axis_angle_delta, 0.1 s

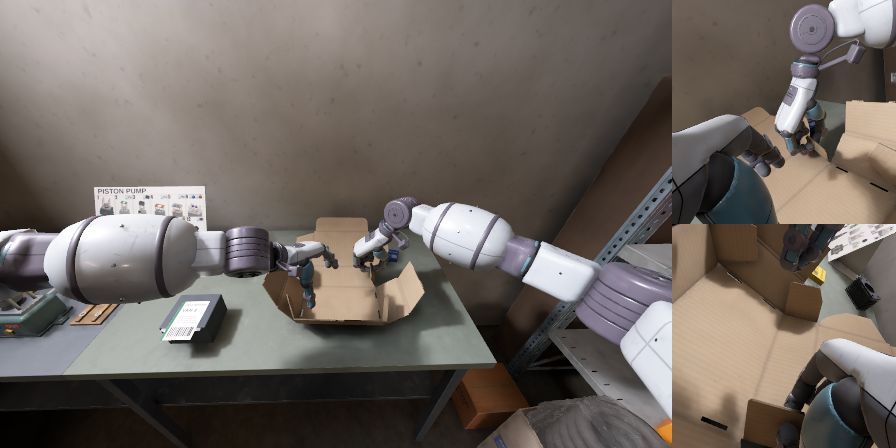R 791 -124 54, 4 -21 -98, 22 96 -20, 0, tips 24 46 132, 28 64 135, 8 56 79. L 651 38 152, 3 -30 -95, -90 40 -16, 112, tips 21 8 153, 30 -124 155, 6 -124 155. Base. Head 0 33. Camera 215 0 621, 84 0 -54, 0 -100 0

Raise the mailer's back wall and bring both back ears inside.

right position: 0.0 0.0 0.1; thumb: 0.1 1.3 -0.7; index: 0.3 -1.3 -0.9; middle: 0.0 0.0 0.0
left position: 0.4 -0.6 -0.1; rotation: 0.54 -0.05 -0.84 10.1; gripper: 11.2; thumb: 0.0 0.0 0.0; index: 0.0 0.1 0.0; middle: 0.0 0.0 0.0
base: 0.0 0.0 0.0
